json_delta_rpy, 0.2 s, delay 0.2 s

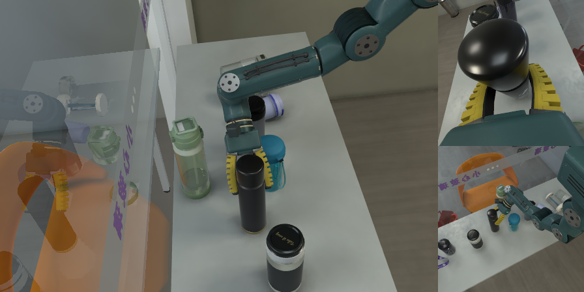R 392 186 891, -8 78 -61, 99 11 0, 60. Camera 423 845 1705, 3 -70 -71, -99 5 -9

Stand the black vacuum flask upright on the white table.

{"arm": {"position": {"x": 0.0, "y": 0.1, "z": 8.1}, "grip": 0.44}}
